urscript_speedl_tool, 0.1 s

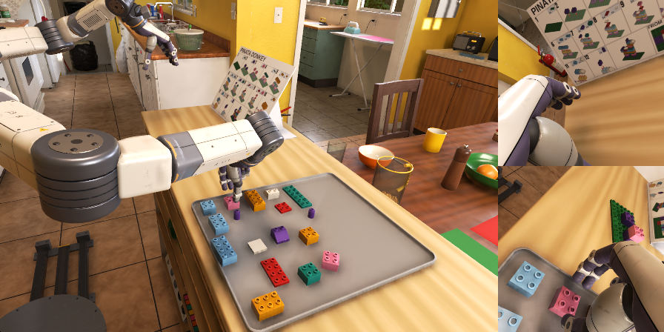R -24 443 644, 0 100 0, -41 0 91, 40, tips 15 19 124, 23 74 125, 6 74 125, -10 41 66, -22 39 60. L -291 247 1106, 0 100 0, -69 0 -72, 96, tips 15 12 123, 21 -106 124, 4 -106 125, -13 -107 122, -28 -104 102. Camera 495, 2 50 87, 100 -4 0

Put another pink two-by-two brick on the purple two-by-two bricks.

speedl(in_tool([0.000, -0.001, 0.085, 0.00, 0.00, 0.00]), a=5) # right
rq_move(150) # right
set_thumb([0.000, 0.000, 0.000]) # right
set_index([0.000, 0.000, 0.000]) # right
set_middle([0.000, 0.000, 0.000]) # right
set_ring([0.000, 0.000, 0.000]) # right
set_little([0.000, 0.000, 0.000]) # right
speedl(in_tool([0.000, 0.000, 0.000, 0.00, 0.00, 0.00]), a=5) # left
rq_move(0) # left
set_thumb([0.000, 0.000, 0.000]) # left
set_index([0.000, 0.000, 0.000]) # left
set_middle([0.000, 0.000, 0.000]) # left
set_ring([0.000, 0.000, 0.000]) # left
set_little([0.000, 0.000, 0.000]) # left
